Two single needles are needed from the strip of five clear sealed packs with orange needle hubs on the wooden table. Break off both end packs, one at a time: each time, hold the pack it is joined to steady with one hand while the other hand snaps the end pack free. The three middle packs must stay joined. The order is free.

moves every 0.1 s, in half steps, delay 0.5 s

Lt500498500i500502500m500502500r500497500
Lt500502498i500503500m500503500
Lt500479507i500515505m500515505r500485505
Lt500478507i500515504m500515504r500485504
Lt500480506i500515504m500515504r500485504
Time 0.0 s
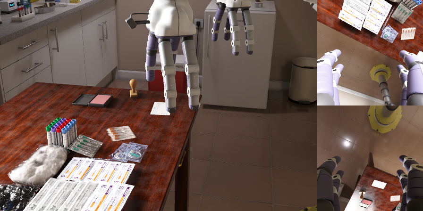C523 R575608673500600500523500403202t529383735i529616735m471616735r471384735e652544760 L507598512500600500477500597202t529617735i529383735m471383735r471617735e617534473

Lt500491502i500515503m500515503r500485503
Lt500493501i500515503m500515503r500485503
Lt500494500i500515502m500515502r500485502
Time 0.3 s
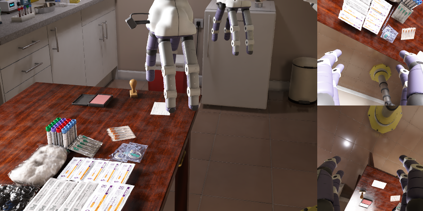C523 R575608672500600500523500403202t529383735i529616735m471616735r471384735e652544760 L507598512500600500477500597202t529616734i529386735m471387735r471613735e617534473

Lt500494500i500512501m500512501r500488501
Lt500493500i500510501m500509501r500491501
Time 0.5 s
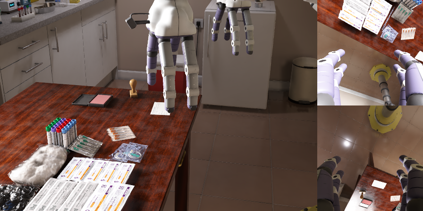C523 R575608672500600500523500403202t529383735i529616735m471616735r471384735e652544760 L507598512500600500477500597173t529596741i529398739m471398739r471601739e617534473

Lt500493500i500508500m500508500r500492500
Lt500494500i500506500m500506500r500494500
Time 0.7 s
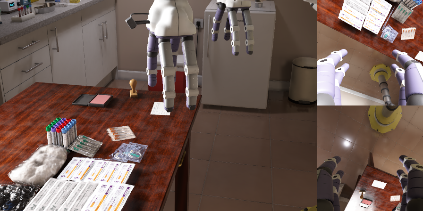C523 R575608672500600500523500403202t529383735i529616735m471616735r471384735e652544760 L507598512500600500477500597155t529590742i529410741m471410741r471590741e617534473

Lt500493499i500505499m500505499r500495499
Lt500493499i500504499m500504499r500496499
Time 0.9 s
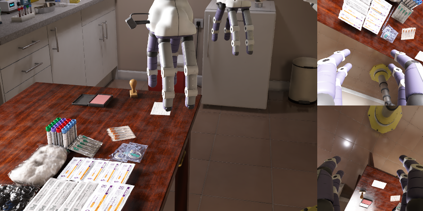C523 R575608672500600500523500403202t529383735i529616735m471616735r471384735e652544760 L507598512500600500477500597142t529586742i529418742m471418742r471582742e617534473

Rt500512505i500494503m500494503r500506503 Lt500492498i500504499m500504499r500496499
Rt500558516i500470511m500470511r500530511 Lt500492498i500504499m500505499r500496499
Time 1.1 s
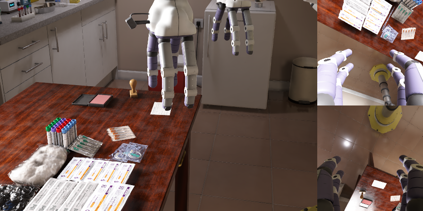C523 R575608672500600500523500403202t529383735i529616735m471616735r471384735e652544760 L507598512500600500477500597132t529581742i529424742m471423742r471577742e617534473

Rt500608510i500436516m500436516r500564516 Lt500491498i500504499m500505499r500495499
Rt500638482i500418511m500418511r500582511 Lt500491498i500504499m500505499r500495499
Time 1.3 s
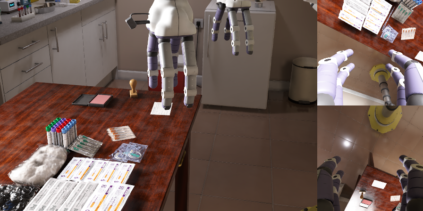C523 R575608672500600500523500403202t529383735i529616735m471616735r471384735e652544760 L507598512500600500477500597127t529578742i529426742m471426742r471574742e617534473

Rt500614462i500430503m500430503r500570503 Lt500491497i500504499m500504499r500496499
Rt500562469i500461498m500461498r500539498 Lt500491497i500504499m500504499r500496499
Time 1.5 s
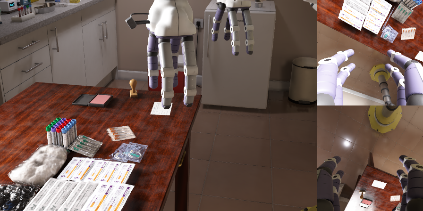C523 R575608672500600500523500403202t529386736i529615735m471615735r471385735e652544760 L507598512500600500477500597116t529571741i529430741m471430741r471570741e617534473

Rt500531479i500488500m500488499r500512499 Lt500493497i500504499m500504499r500496499
Rt498523484i500480498m500498499r500502499 Li500504498m500504498r500496498
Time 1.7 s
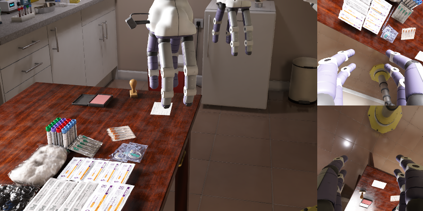C523 R575608672500600500523500403148t529424748i529598742m471598742r471402742e652544760 L507598512500600500477500597109t529567740i529432741m471432741r471568741e617534473

Rt493509492i500455482m500492486r500508486 Li500504498m500504498r500496498
Rt483486501i500460457m500489459r500511459 Li500504498m500504498r500496498
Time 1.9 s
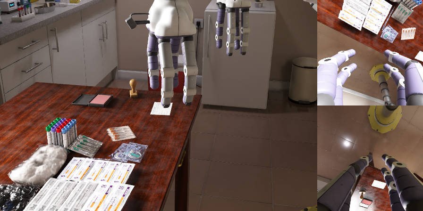C523 R575608672500600500523500403000t529528735i529545752m471533751r471467751e652544760 L507598512500600500477500597098t529559738i529435740m471435740r471564740e617534473

Rt475472501i500466430m500501434r500499434 Li500505498m500505498r500495498
Rt480468504i500471432m500502445r500498445 Li500505498m500505498r500495498
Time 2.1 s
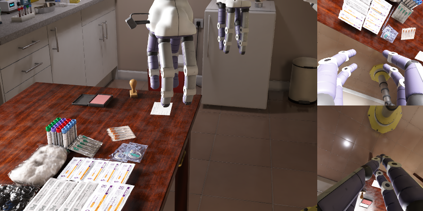C523 R575608672500600500523500403000t529532732i529549752m471520750r471480750e652544760 L507598512500600500477500597092t529554736i529437739m471437739r471563739e617534473

Rt493485500i500493457m500506470r500494470 Li500505498m500504498r500496498
Rt495490500i500507490m500505488r500495488
